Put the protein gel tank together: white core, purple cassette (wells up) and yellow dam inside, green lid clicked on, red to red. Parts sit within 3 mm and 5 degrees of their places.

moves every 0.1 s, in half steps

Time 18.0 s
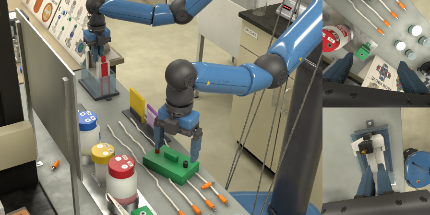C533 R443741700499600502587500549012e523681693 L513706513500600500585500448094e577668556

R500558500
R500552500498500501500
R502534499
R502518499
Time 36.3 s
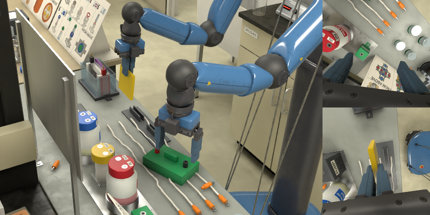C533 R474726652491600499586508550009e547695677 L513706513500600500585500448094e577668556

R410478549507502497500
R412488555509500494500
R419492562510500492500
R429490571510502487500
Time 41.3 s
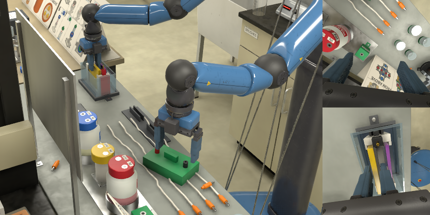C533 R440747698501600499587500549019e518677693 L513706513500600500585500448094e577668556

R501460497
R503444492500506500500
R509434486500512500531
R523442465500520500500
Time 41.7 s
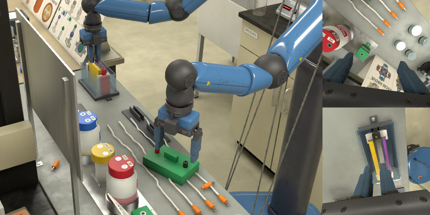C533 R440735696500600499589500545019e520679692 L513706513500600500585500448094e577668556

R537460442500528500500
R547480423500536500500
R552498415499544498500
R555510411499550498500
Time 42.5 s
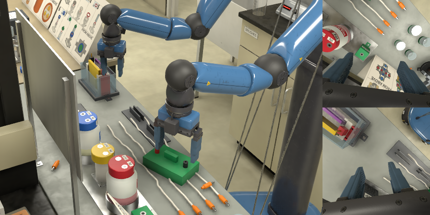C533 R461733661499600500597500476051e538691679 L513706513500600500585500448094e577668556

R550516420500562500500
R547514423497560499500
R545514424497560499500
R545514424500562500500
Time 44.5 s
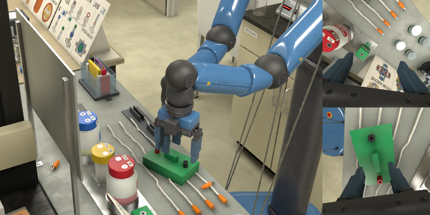C533 R513750574500600501438500422050e554685642 L513706512500600500585500448094e577668556

R503500497
hold
hold
hold
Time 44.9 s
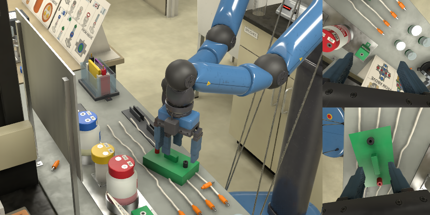C533 R513750574500600500438500422050e554685642 L513706513500600500585500448094e577668556

hold
R501512502500500500480
R499528503
R499536503
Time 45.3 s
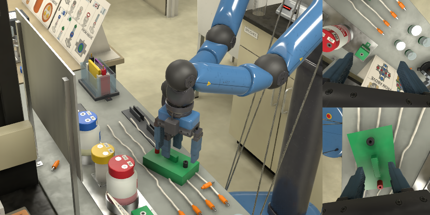C533 R513754574500600501438501422050e554685642 L513706513500600500586500448094e577668556

R501536502
R501534502498500501500
R501526502
R501514502
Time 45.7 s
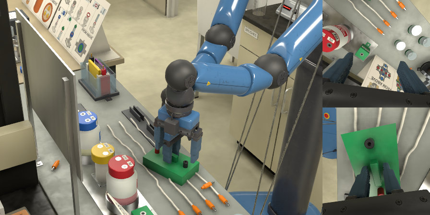C533 R513761575500600500438500422030e553684641 L513706513500600500585500448094e577668556

hold
hold
R500500500500500500470
hold
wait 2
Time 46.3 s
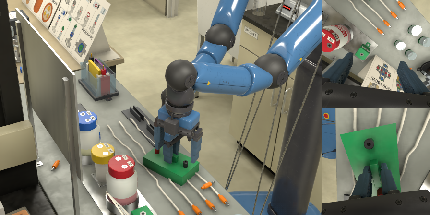C533 R513761574500600500438500422015e553684641 L513706513500600500585500448094e577668556

hold
hold
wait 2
R499482503500498500500
R494466511500494500500
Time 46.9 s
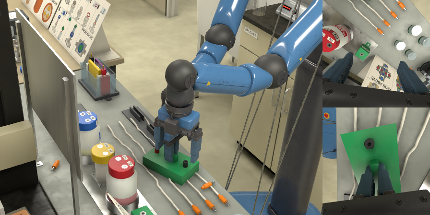C533 R513760575500600500438500421014e554684642 L513706512500600500585500448094e577668556

R481460533500486500500
R467460558500478500500
R458462577500470500500
R451464588500460500500
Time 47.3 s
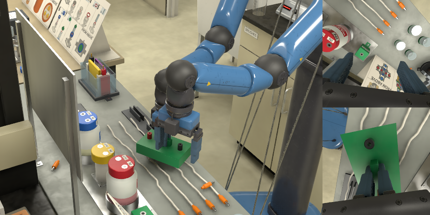C533 R506751586500600499452499412014e554690651 L513706512500600500585500448094e577668556

R448466592502454499500
R446466592502448499500
R448468592503442501500
R448468590503440501500
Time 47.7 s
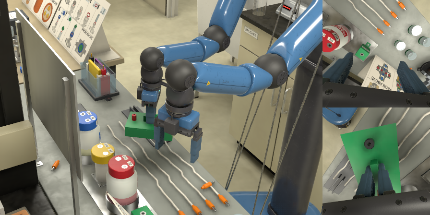C533 R495743607500600499490499401014e553694661 L513706513500600500585500448094e577668556

R449468589500438500500
R449470589500436500500
R451472587503436501500
R452470584503436501500
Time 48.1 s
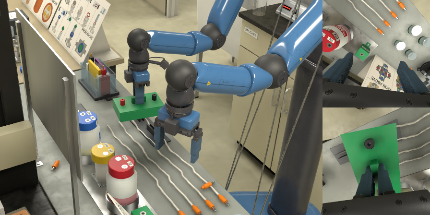C533 R485738624500600499532499405014e550695669 L513706513500600500586500448094e577668556

R451470582501434502500
R453470581501434502500
R453470581501436504500
R453470581500436506500
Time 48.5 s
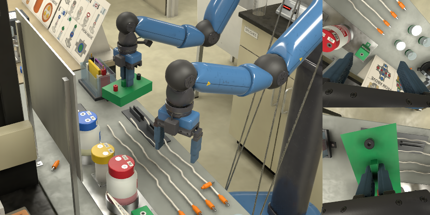C533 R475731642499600499573500432014e545694674 L513706513500600500585500448094e577668556

R451470582500436506500
R450470585503436507500
R449468587505436507500
R449468589505438507500
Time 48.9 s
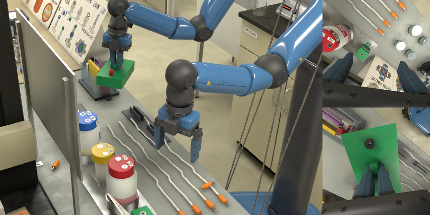C533 R462724664494600499598505481014e539692680 L513706513500600500585500448094e577668556

R449466589504440505500
R448468592506444504500
R449472594507450501500
R450480591506454498500
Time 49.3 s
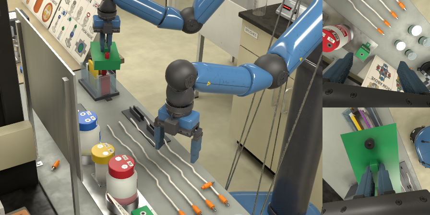C533 R451717684493600499597507524014e530687687 L513706513500600500585500448094e577668556

R455498582504462494500
R464520571503470490500
R477534544501478491500
R490536519500486496500
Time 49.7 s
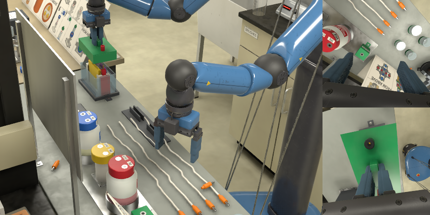C533 R443721699500600499588501547014e521679694 L513706513500600500585500448094e577668556

R499522503
hold
hold
R502498499
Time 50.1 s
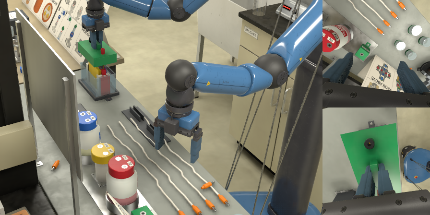C533 R442724700500600500587500549014e521679694 L513706513500600500585500448094e577668556

hold
R501510502
R498522501
R498530501
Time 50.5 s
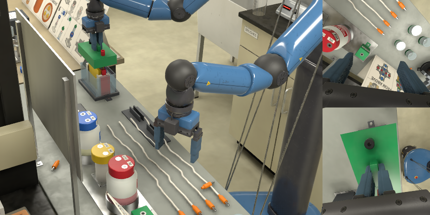C533 R442726700500600500587500549014e521680694 L513706513500600500585500448094e577668556

R500530500
R503532501
R503530501
R503524501
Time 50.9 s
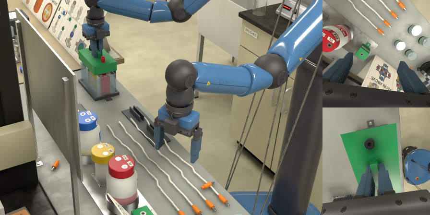C533 R442734700500600500587500549014e522680694 L513706513500600500585500448094e577668556

R502518499500498500500
R502516499
R500514500
R500512500
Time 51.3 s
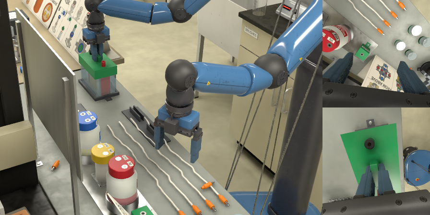C533 R442737700500600500587500550014e522680694 L513706513500600500585500448094e577668556

R500508500
R500504500
hold
hold
R502510499
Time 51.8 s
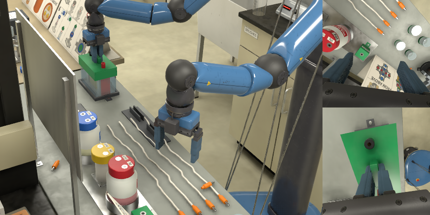C533 R442739700500600500587500550014e522680694 L513706513500600500585500448094e577668556

R502516499
R502524499
R502528499
R502528499
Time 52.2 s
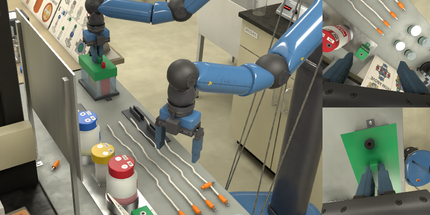C533 R442739700500600500587500550014e521679694 L513706513499600500585500448094e577667556

hold
R502518499
R502508499
R502500499
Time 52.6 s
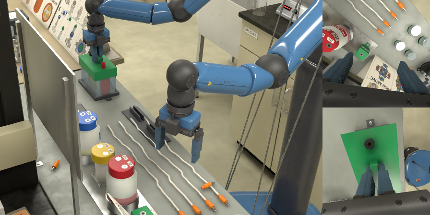C533 R442739700500600500587500550014e522680694 L513706513500600500585500448094e577668556

R502492499
hold
hold
hold
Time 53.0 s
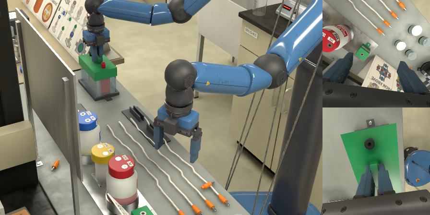C533 R442739700500600500587500550014e522681694 L512706513500600500585500448094e577668556

hold
R501496497
R503500497500500500515
hold
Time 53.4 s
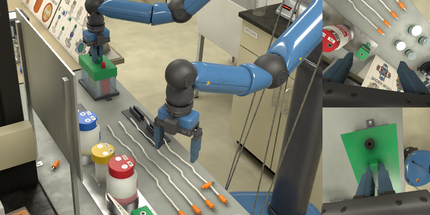C533 R442739700500600500587500549014e522680694 L513706513500600500585500448094e577667556

hold
hold
hold
hold
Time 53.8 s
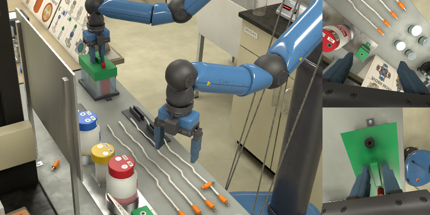C533 R443739699500600500587500550029e522681694 L513706513500600500586500448094e577668556

hold
hold
hold
hold
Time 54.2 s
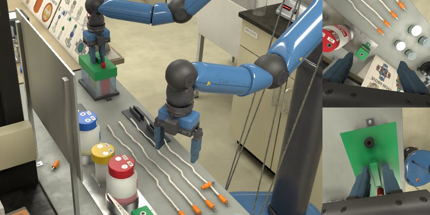C533 R443739699500600500587500550029e522681694 L513706513500600500586500448094e577668556

hold
R501500502
hold
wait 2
R501484502
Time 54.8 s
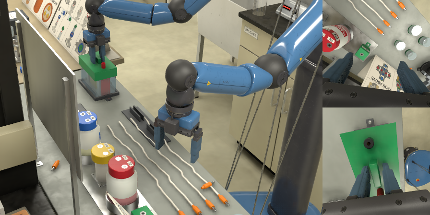C533 R443739700500600500587500549029e522681694 L513706513500600500585500448094e577668556

R503466501500500500522
R502448499
R504436499
R510432498
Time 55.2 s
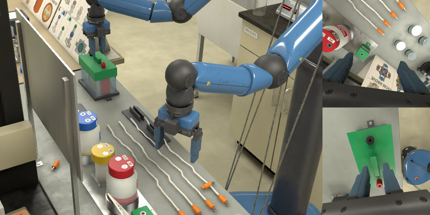C533 R443729700500600500587500549036e522680694 L513706513500600500585500448094e577668556

R521440498
R528462500
R530482499
R519494499
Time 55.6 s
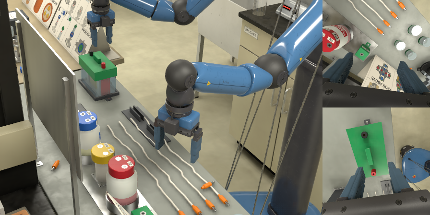C533 R448720699500600500587500549051e525683694 L513706513500600500585500448094e577668556

hold
hold
hold
hold
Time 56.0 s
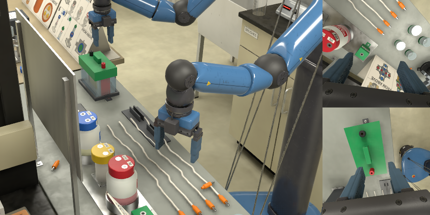C533 R449720699500600500587500549051e526683694 L513706513500600500585500448094e577668556

hold
hold
hold
hold
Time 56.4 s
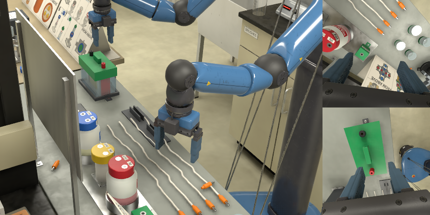C533 R449720699500600500587500549051e526683694 L513706513500600500585500448094e577668556

hold
hold
hold
hold
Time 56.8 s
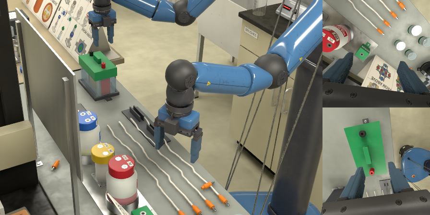C533 R449720699500600500587500549051e526683694 L513706513500600500585500448094e577668556

done
